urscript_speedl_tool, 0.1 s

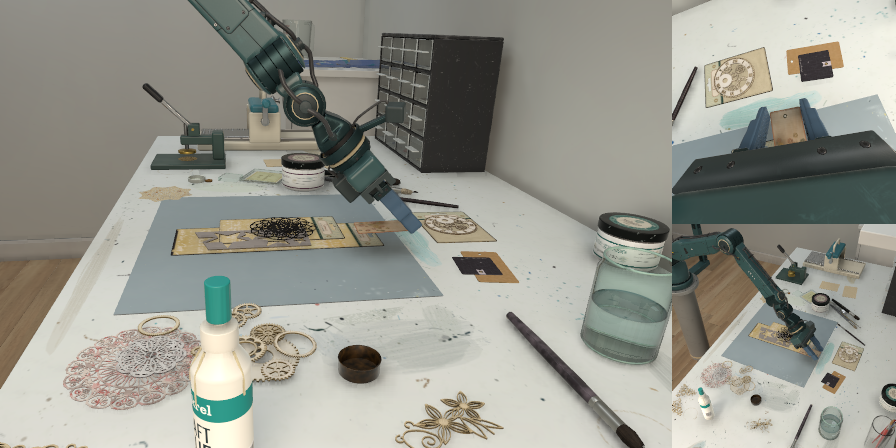R 112 246 691, 69 72 9, 13 0 -99, 43. Camera 296, 1 35 94, 100 -4 0

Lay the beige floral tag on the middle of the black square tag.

speedl(in_tool([0.113, 0.102, 0.139, -0.10, 0.05, 0.10]), a=5)
rq_move(158)
